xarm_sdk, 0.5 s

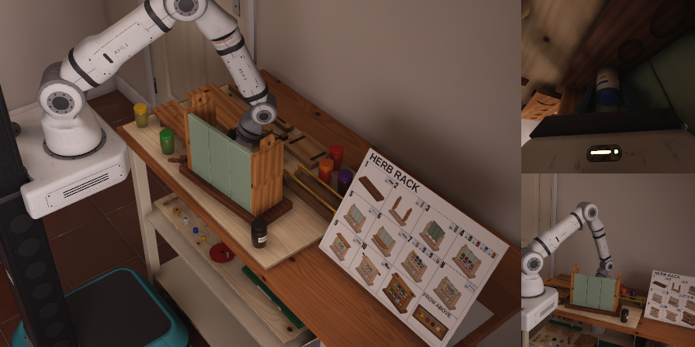R 405 -204 85, -36 28 -89, -62 -78 0, 49. Base. Camera -419 -1443 1310, 46 61 -65, 80 -61 0
arm.set_servo_cartesian([404.8, -203.7, 84.6, 179.9, 27.4, -38.4])
arm.set_gripper_position(377)
base.move(0.0, 0.0, 0.0)

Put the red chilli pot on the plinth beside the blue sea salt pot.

arm.set_servo_cartesian([406.7, -205.0, 111.4, 179.9, 27.3, -38.4])
base.move(0.2, 0.0, 0.0)
